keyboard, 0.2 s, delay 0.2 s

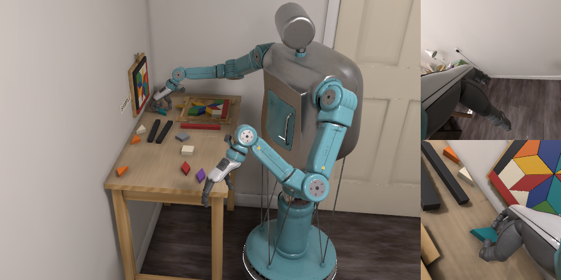R -257 1043 1971, 0 100 0, -98 0 -21, 17, tips 17 24 106, 17 69 107, 6 43 71. L 21 904 1118, 0 100 0, 76 0 65, 96, tips 15 12 123, 21 -106 124, 4 -106 125. Base. Camera 1052, 0 53 85, 100 0 0

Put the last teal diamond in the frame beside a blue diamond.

R> d4 r14 w1 e1 x15 middle 0 0 -2
